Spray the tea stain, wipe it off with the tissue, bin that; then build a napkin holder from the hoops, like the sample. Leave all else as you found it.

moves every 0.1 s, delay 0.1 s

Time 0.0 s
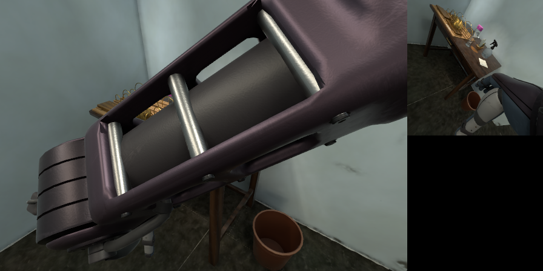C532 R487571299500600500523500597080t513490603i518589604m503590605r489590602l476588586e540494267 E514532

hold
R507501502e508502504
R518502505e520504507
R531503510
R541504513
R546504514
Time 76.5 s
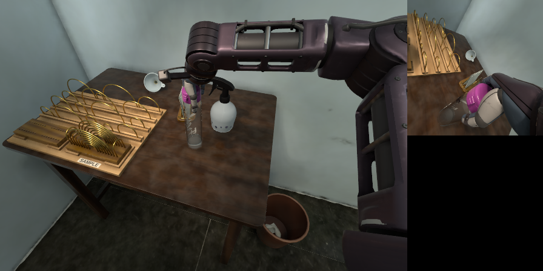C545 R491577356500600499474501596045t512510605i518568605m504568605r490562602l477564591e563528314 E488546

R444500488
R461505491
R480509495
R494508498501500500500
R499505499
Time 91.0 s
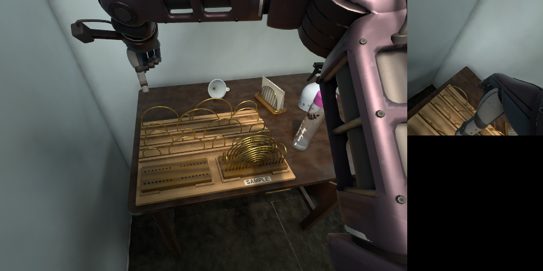C545 R469557351500600500473500596060t513489603i513588604m505537563r492534556l482532551e541511309 E488546

hold
hold
hold
hold
hold
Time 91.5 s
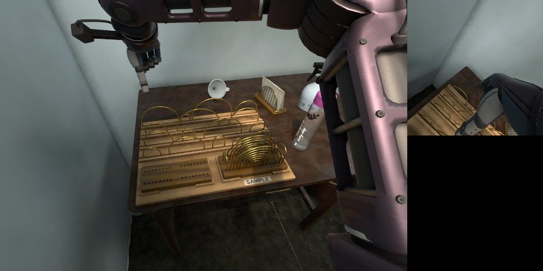C545 R469557351500600500473500596060t513489603i513588604m505537563r492534556l482532551e541511309 E488546

hold
hold
hold
hold
hold
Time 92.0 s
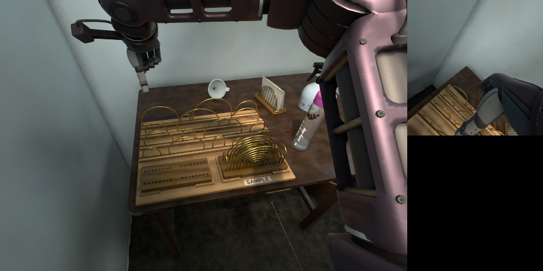C545 R469557351500600500473500596060t513489603i513588604m505537563r492534556l482532551e541511309 E488546

hold
hold
hold
hold
hold
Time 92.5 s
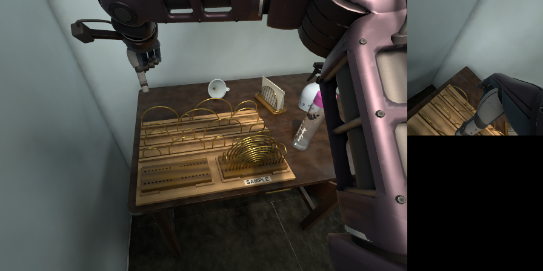C545 R469557351500600500473500596060t513489603i513588604m505537563r492534556l482532551e541511309 E488546

hold
hold
hold
hold
hold
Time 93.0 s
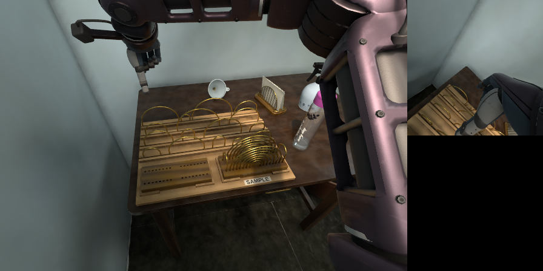C545 R469557351500600500473500596060t513489603i513588604m505537563r492534556l482532551e541511309 E488546

hold
hold
hold
hold
hold
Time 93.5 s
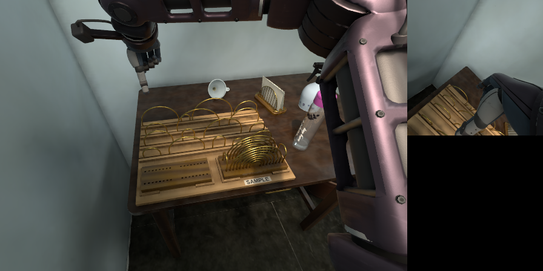C545 R469557351500600500473500596060t513489603i513588604m505537563r492534556l482532551e541511309 E488546

hold
hold
hold
hold
hold
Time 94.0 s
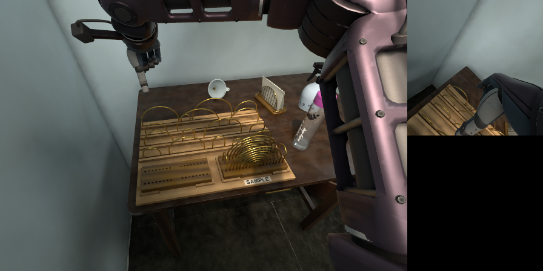C545 R469557351500600500473500596060t513489603i513588604m505537563r492534556l482532551e541511309 E488546

hold
hold
hold
hold
hold
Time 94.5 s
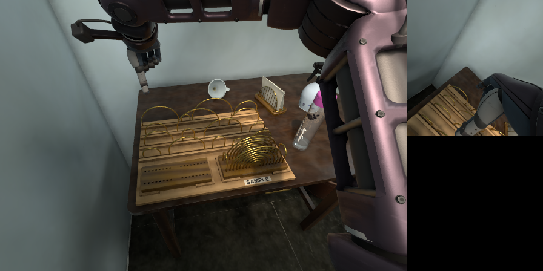C545 R469557351500600500473500596060t513489603i513588604m505537563r492534556l482532551e541511309 E488546

hold
hold
hold
hold
hold
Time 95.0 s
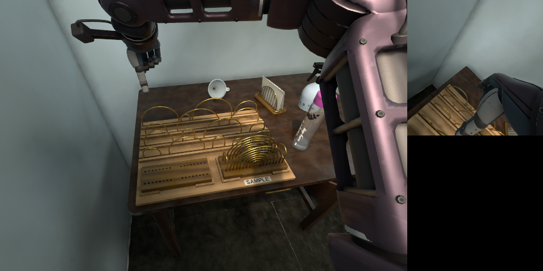C545 R469557351500600500473500596060t513489603i513588604m505537563r492534556l482532551e541511309 E488546

hold
hold
hold
hold
hold
